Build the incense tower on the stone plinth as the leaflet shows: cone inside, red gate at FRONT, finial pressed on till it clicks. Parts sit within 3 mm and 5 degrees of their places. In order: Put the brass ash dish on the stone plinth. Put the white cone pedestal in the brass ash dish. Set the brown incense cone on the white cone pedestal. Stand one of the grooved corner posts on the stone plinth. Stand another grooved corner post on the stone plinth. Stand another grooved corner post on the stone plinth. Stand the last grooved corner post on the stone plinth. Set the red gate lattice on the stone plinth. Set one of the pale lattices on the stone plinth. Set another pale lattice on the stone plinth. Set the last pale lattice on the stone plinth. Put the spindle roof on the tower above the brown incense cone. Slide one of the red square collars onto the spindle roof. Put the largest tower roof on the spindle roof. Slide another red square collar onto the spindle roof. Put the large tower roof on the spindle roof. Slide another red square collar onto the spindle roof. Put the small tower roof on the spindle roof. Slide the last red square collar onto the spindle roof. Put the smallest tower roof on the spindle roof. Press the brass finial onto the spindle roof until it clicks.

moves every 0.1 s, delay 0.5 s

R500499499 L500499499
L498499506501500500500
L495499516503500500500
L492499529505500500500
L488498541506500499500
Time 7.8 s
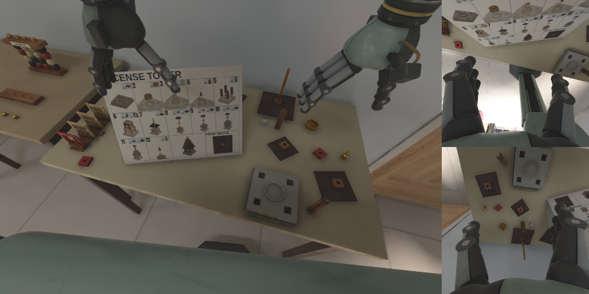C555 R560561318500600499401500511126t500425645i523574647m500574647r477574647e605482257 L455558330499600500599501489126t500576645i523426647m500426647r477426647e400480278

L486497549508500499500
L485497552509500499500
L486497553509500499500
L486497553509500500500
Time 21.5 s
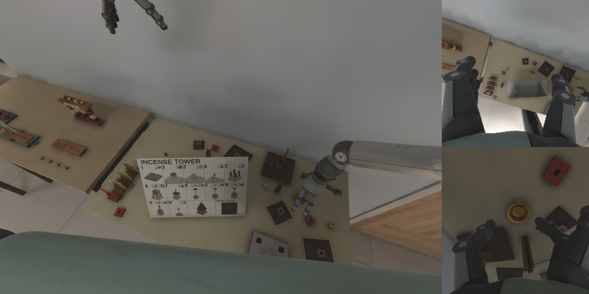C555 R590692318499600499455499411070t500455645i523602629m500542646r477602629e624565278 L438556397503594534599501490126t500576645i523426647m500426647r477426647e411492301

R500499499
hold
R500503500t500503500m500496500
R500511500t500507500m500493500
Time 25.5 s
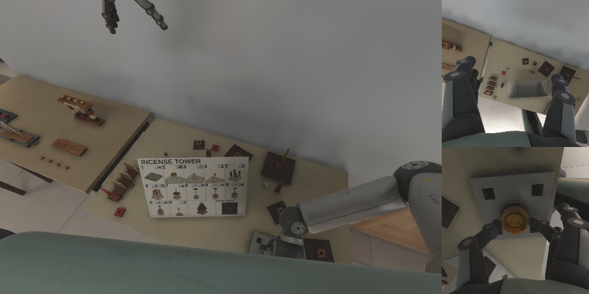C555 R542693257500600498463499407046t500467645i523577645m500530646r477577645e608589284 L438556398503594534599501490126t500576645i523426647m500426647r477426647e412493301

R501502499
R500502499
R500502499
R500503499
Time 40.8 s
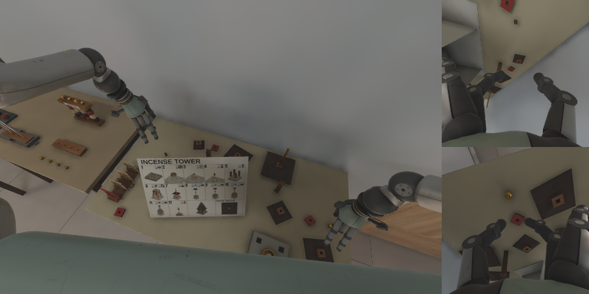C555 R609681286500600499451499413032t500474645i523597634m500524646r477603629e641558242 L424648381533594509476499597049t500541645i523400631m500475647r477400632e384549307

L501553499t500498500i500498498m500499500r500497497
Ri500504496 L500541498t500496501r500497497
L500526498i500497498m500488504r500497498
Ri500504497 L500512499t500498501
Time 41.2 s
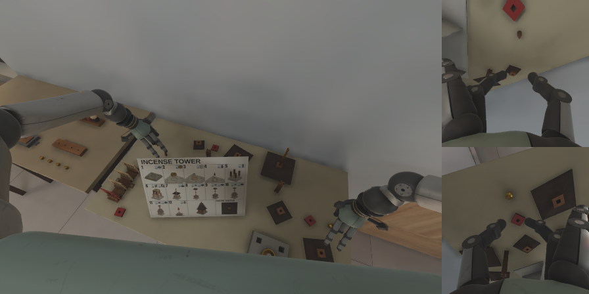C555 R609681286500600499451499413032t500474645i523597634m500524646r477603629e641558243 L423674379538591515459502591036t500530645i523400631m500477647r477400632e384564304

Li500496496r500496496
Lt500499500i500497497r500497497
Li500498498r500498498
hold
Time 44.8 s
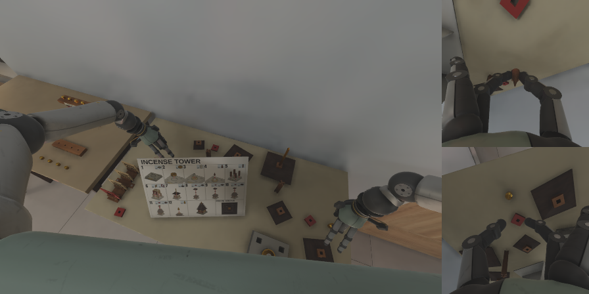C555 R609681286500600499451499413032t500474645i523603629m500524646r477603629e641558242 L430679379539591515465500594009t500515645i523411640m500488647r477413641e388569306

L530453473499513500500i500502501
L532465463499510500500i500499499r500502500
L533475455499508499500i500501500r500503501e494489493
R499499499e499498505 L532484449499506499500e493493492
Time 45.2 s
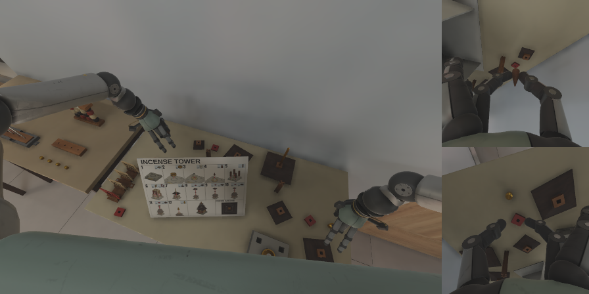C555 R609681286500600499451499413032t500474645i523603629m500524646r477603629e641558242 L440653376541591508479500598009t500515645i523411639m500488647r477413641e384555306

L533492447499504500500e493499496
L534498448500504500500i500503501e499503499
L536504448500504499500e503506502
L537509450499504499500e508506509
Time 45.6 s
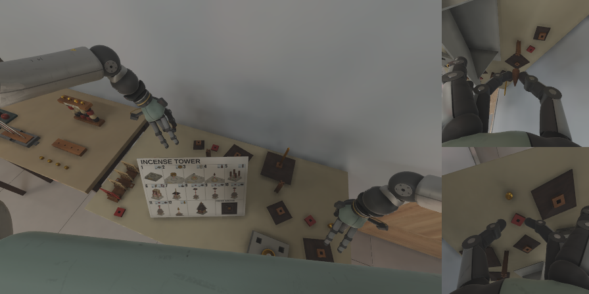C555 R609681286500600499451499413032t500474645i523603629m500524646r477603629e641558242 L453634364541591501496501600009t500515645i523414641m500488647r477415642e381546305

L539514452499504500500
L539520456499504500500
L539524457499504499500
L538524458500503499500
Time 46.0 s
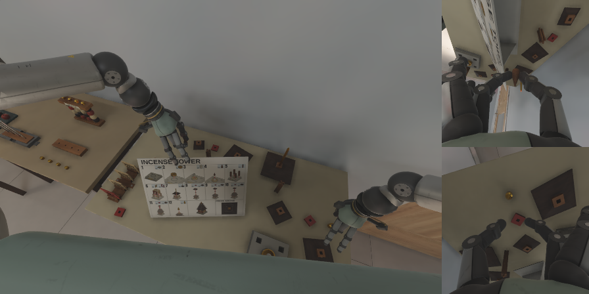C555 R609681286500600499451499413032t500474645i523603629m500524646r477603629e641557243 L467629342541591498503501600009t500515645i523416642m500488647r477418643e379545302

L538525457500504500500
L538524458500504500500
L538524458500503500500e545523519
L538525458500503500500
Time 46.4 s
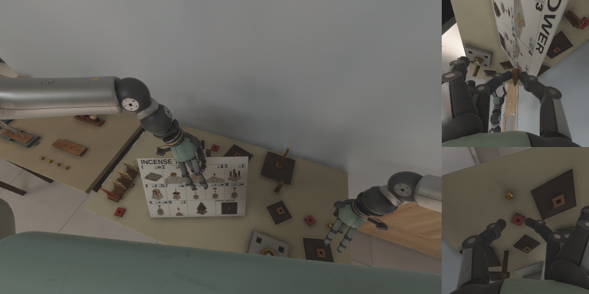C555 R609681286500600499451499413032t500474645i523603629m500524646r477603629e641557244 L484636321541591495509502600009t500515645i523418643m500488647r477418643e385549308

L538525459500504499500
L538525458500504499500
L538526458500504500500
L537529459500505500500
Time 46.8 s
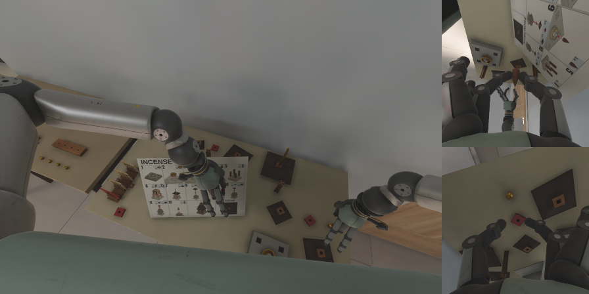C555 R609681286500600499451499413032t500474645i523603629m500524646r477603629e641557243 L501647303541591492515502599009t500515645i523418643m500488647r477418643e401560317

L535533461500505499500e548531490
L532537462500506499500
L527538467500507500500
L523539471500507500500
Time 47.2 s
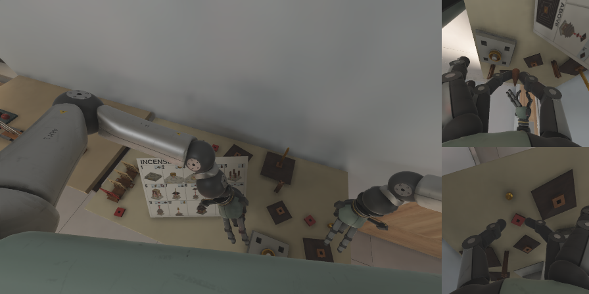C555 R608681286500600499451499413032t500474645i523603629m500524646r477603629e641557243 L518658285541591490520502598009t500515645i523418643m500488647r477418643e422572321

L516534480500505499500
L506527490
L500517498
L498506500
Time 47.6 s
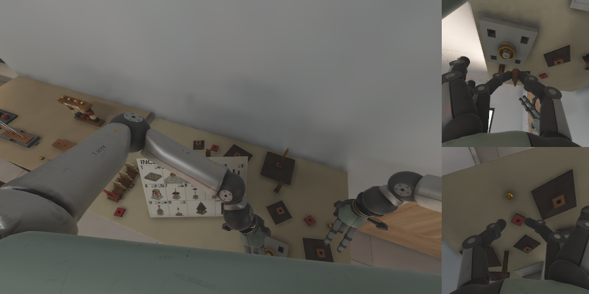C555 R608681286500600499451499413032t500474645i523603629m500524646r477603629e640557244 L533672268540591486528502596009t500515645i523418643m500488647r477418643e443586317

hold
hold
hold
L499501500
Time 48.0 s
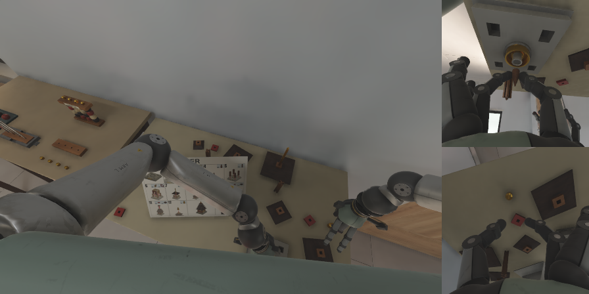C555 R608681286500600499451499413032t500474645i523603629m500524646r477603629e640557244 L541688259539591483535503594009t500515645i523418643m500488647r477418643e452596310

L499503500500500501500
L499503499
L500502499
hold
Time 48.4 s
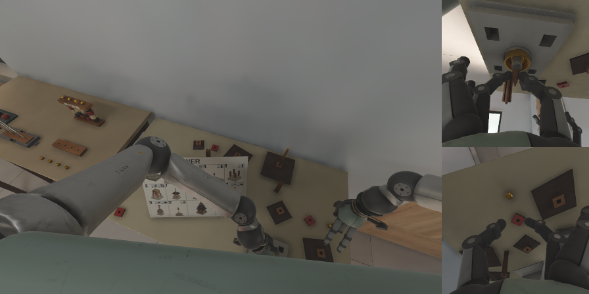C555 R608681286500600499451499413032t500474645i523603629m500524646r477603629e641557244 L541689259539590483535503594009t500515645i523418643m500488647r477418643e452597310

L499501499
L499502499
L499502500
hold
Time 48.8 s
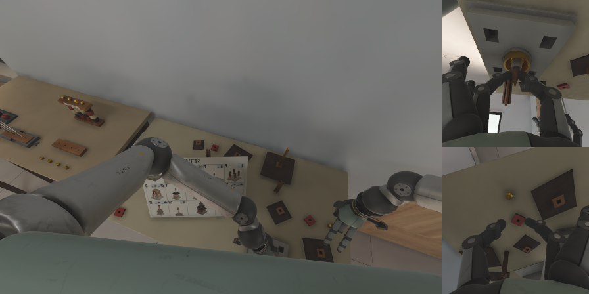C555 R608681286500600499451499413032t500474645i523603629m500524646r477603629e641557244 L541691259538591483535503594009t500515645i523418643m500488647r477418643e453597309

hold
hold
hold
hold
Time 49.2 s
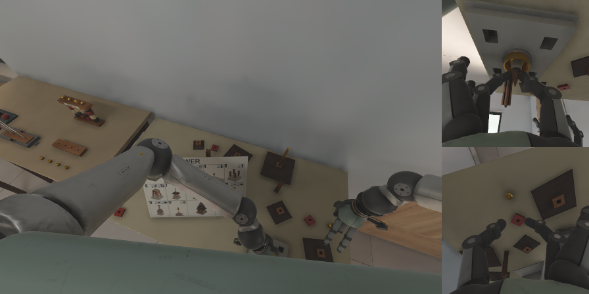C555 R608681286500600499451499413032t500474645i523603629m500524646r477603629e641557244 L541691259538591483535503594009t500515645i523418643m500488647r477418643e453598309

L498500499
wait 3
Lt500497499m500504498
Lt500501500m500501500
Lm500499500
Lt500501500
